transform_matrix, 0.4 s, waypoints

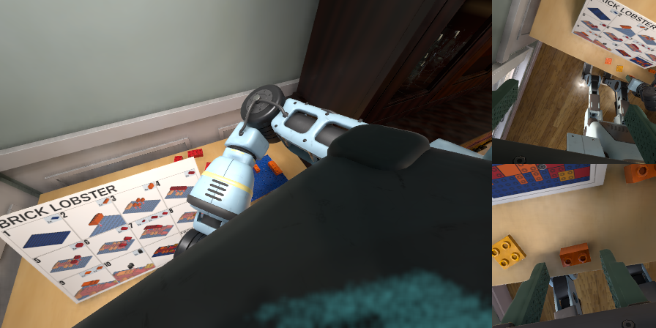R 245 -6 43, 0 -1 -100, -15 -99 1, 53. L 371 332 633, 0 0 -100, 0 -100 0, 110. Base. Head -35 54. Camera 150 -42 610, 48 -34 -81, -58 -82 0
right matrix: 0.988 -0.154 -0.003 0.245 -0.154 -0.988 -0.005 -0.006 -0.002 0.006 -1.000 0.043; gripper: 0.053
left matrix: 1.000 0.000 0.002 0.371 0.000 -1.000 0.000 0.332 0.002 0.000 -1.000 0.633; gripper: 0.110
base: 0.000 0.000 0.000
head: -0.614 0.942

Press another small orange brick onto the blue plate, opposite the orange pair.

right matrix: 0.988 -0.156 -0.003 0.245 -0.156 -0.988 -0.003 -0.008 -0.003 0.003 -1.000 0.032; gripper: 0.045
left matrix: 1.000 0.000 0.002 0.371 0.000 -1.000 -0.001 0.332 0.002 0.001 -1.000 0.633
